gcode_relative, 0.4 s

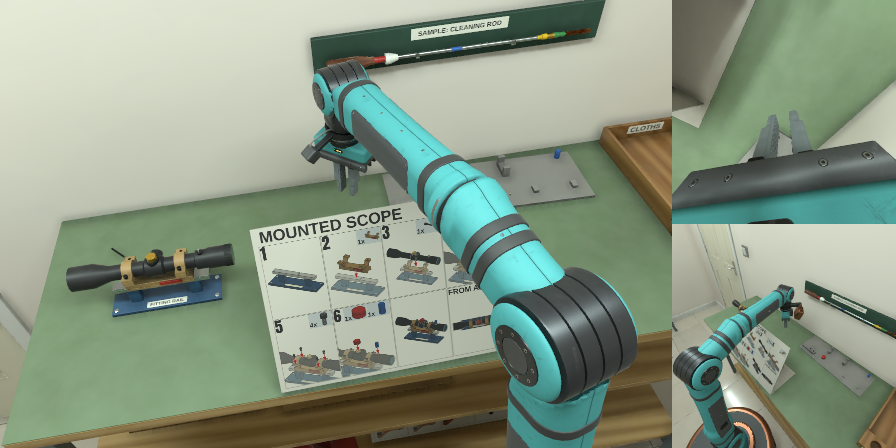R 680 184 1006, 0 1 -100, 65 76 0, 17. Base. Camera -147 281 1757, 70 -6 -72, -15 -99 -7

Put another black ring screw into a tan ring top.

G91 G1 X31.0 Y-98.3 Z-38.3 A-0.3 B0.1 C-11.8 S16.7
